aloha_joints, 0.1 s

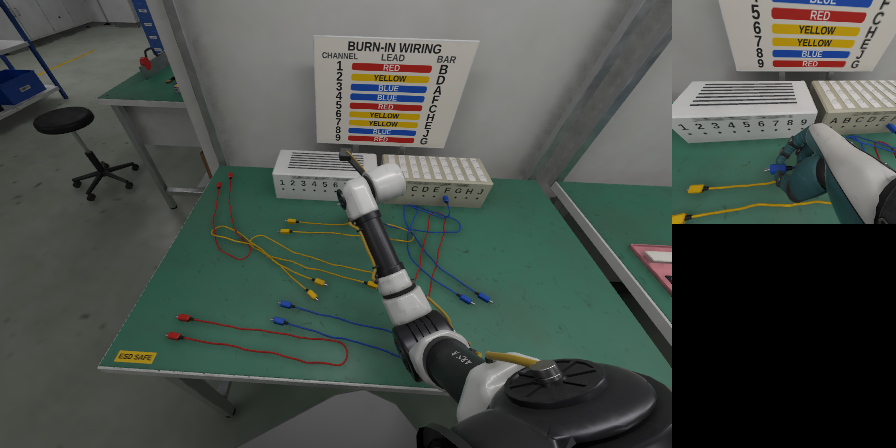R joints 26 14 99 5 -82 63, 590 -318 917, 34 40 -85, 63 -77 -11, 0, tips 14 37 123, 21 58 124, 7 45 63, -10 43 56, -22 42 51. Torso joints 334. Base. Head -25 44. Camera 88 -38 1435, 62 -30 -73, -42 -91 2
[0.457, 0.249, 1.728, 0.088, -1.427, 1.105, 0.00, 0.014, 0.037, 0.123, 0.021, 0.058, 0.124, 0.007, 0.045, 0.063, -0.010, 0.043, 0.056, -0.022, 0.042, 0.051, 0.334, 0.000, 0.000, 0.000, -0.437, 0.769]

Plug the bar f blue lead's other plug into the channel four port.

[0.514, 0.244, 1.658, -0.069, -1.558, 1.309, 0.00, 0.020, 0.057, 0.115, 0.019, 0.040, 0.116, 0.006, 0.045, 0.063, -0.010, 0.043, 0.056, -0.022, 0.042, 0.051, 0.334, 0.000, 0.000, 0.000, -0.435, 0.769]
